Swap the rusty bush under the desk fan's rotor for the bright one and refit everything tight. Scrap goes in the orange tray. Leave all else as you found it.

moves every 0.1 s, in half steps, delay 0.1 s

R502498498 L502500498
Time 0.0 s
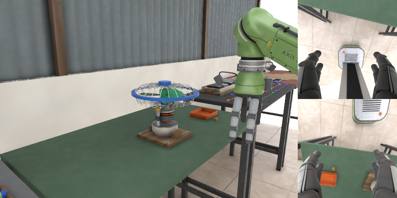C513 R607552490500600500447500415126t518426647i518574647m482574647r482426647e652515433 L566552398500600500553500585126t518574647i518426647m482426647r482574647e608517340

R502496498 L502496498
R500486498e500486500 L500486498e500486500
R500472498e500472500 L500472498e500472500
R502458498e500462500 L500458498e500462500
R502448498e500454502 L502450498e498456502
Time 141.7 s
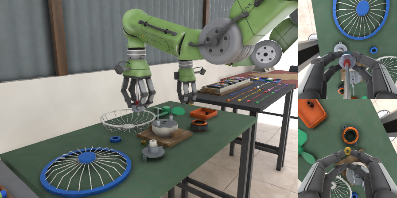C513 R541558500506600505522503403011t519488646i518515647m482507644r482493644e605507461 L492546440500600500426500567022t519518646i518481646m482480646r482519646e545497386

R428476431496542506500 Li507530485m507531485r507470485
R431486425496544506500 Li507530485m507531485r507470485
R431490423495544508500 Li507530485m507531485r508470485
R435492426495542508500 Li507530485m507531485r508470485
R457492449498530506500 Li508530485m508531485r508470485
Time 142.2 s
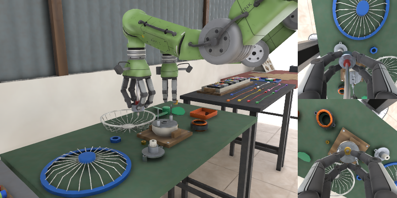C513 R521552481502600501482501402011t519488646i518515647m482507644r482493644e593506461 L492546440500600500426500567022t519518646i518481646m482480646r482519646e546497386

R483496479 Li508530485m508531485r508470485
Li508530485m508531485r508470485
Li508530485m508531485r508470485
Li508530485m508531485r508470485
Li508530485m508531485r508470485
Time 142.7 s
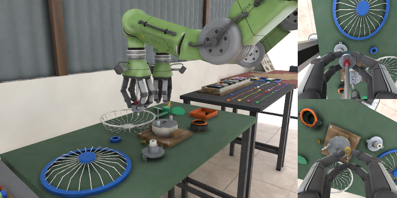C513 R515552475500600500469500405011t519488646i518515647m482507644r482493644e589506460 L492546440500600500426500567022t519518646i518481646m482480646r482519646e546497386

Li508530485m508531485r508470485
R504500500 Li508530485m508531485r508470485
Li508530485m508531485r508470485
Li508530485m508531485r508470485
Li508530485m508531485r508470485
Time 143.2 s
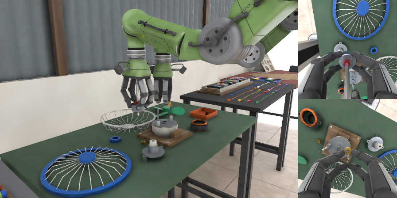C513 R516552475500600500469500405011t519488646i518515647m482507644r482493644e589507460 L492546440500600500426500567022t519518646i518481646m482480646r482519646e546497386

Li508530485m508531485r508470485
Li508530485m508531485r508470485 B502498500
Li508530485m508531485r508470485 B510492500
Li508530485m508531485r508470485 B519483500
Li508530485m508531485r508470485 B524479500
Li508530485m508531485r508470485 B520483500
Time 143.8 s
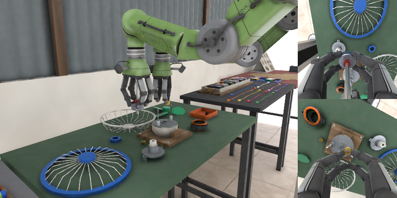C513 R515551483500600500469500405011t519488646i518515647m482507644r482493644e588507469 L491546448500600501426500567022t519518646i518481646m482480646r482519646e544497395

R501502508498500500500 Li508530485m508531485r508470485 B510492500
Li508530485m508531485r508470485
Li508530485m508531485r508470485
Li508530485m508531485r508470485
R500498496 Li508530485m508531485r508470485
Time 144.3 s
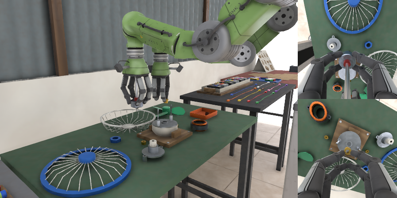C513 R514551486500600500469500405011t519488646i518515647m482507644r482493644e588507472 L491546451500600500426500567022t519518646i518481646m482480646r482519646e544497397

Li508530485m508531485r508470485
Li508530485m508531485r508470485
Li508530485m508531485r508470485
Li508530485m508531485r508470485
Li508530485m508531485r508470485
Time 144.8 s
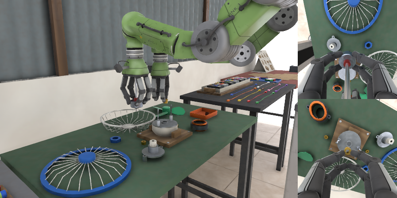C513 R514552488500600499469499405011t519488646i518515647m482507644r482493644e588507472 L490546453500600500426500567022t519518646i518481646m482480646r482519646e544497398

R505502492 Li508530485m508531485r508470485
R505526490502500500500 Li508530485m508531485r508470485
R505550490 Li508530485m508531485r508470485
R502562494 Li508530485m508531485r508470485
R502560498 Li508530485m508531485r508470485
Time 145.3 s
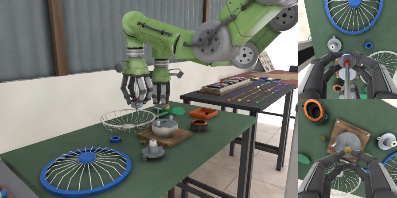C513 R514559485500600500469500405011t519488646i518515647m482507644r482493644e589508472 L491546452500600500426500567022t519518646i518481646m482480646r482519646e544497398

R504542498 Li508530485m508531485r508470485
R504524498 Li508530485m508531485r508470485
R504512498 Li508530485m508531485r508470485
R502506500 Li508530485m508531485r508470485
Li508530485m508531485r508470485
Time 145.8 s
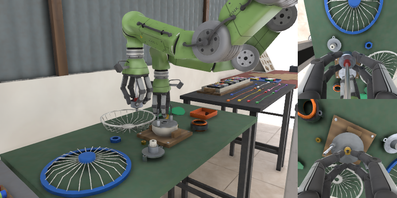C513 R514568485500600500469500405011t519488646i518515647m482507644r482493644e590511471 L491546452500600500426500567022t519518646i518481646m482480646r482519646e544497398

R502500500 Li508530485m508531485r508470485
Li508530485m508531485r508470485
Li508530485m508531485r508470485
R502500500 Li508530485m508531485r508470485
R496508502502500504500 Li508530485m508531485r508470485
R492516505503500508500 Li508530485m508531485r508470485
